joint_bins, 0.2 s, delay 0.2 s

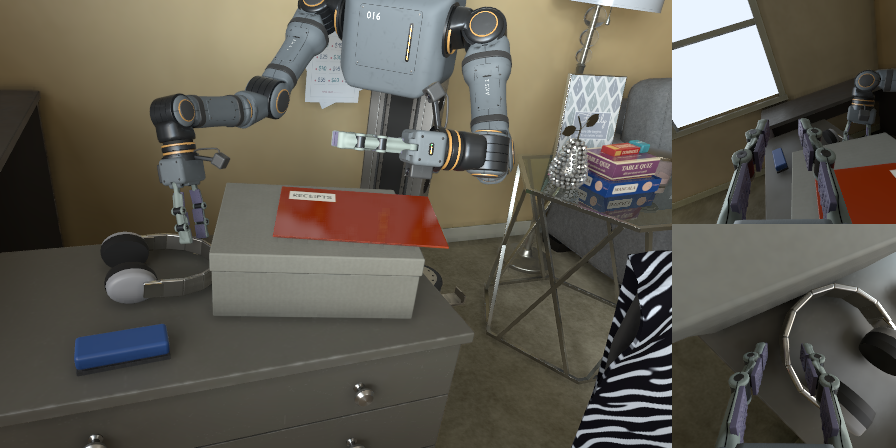R joints 47 1 54 21 -88 -97, 681 -150 706, 21 34 -92, 96 8 25, 42. L joints 33 19 79 99 -61 -83, 688 157 962, 56 -82 6, -78 -55 -28, 37. Torso joints 548. Camera 1383 452 1210, -82 -35 -46, -43 90 9

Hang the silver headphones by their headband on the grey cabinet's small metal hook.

128 128 128 128 128 128 100 128 128 128 128 128 128 88 128
